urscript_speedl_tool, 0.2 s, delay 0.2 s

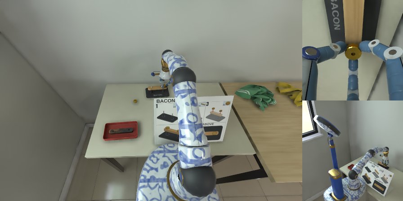R 101 654 667, 0 100 0, 41 0 91, 26, tips 0 -21 146, 19 11 146, -17 11 146. Base. Head -1 52. Camera 1595, 0 79 62, 100 0 0

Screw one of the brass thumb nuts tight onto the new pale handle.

speedl(in_tool([-0.002, 0.002, -0.003, -0.03, 0.00, -2.01]), a=5)
rq_move(202)
set_thumb([0.000, 0.000, 0.000])
set_index([0.000, 0.000, 0.000])
set_middle([0.000, 0.000, 0.000])
set_base([0.000, 0.000, 0.00])
set_head([0.00, 0.00])
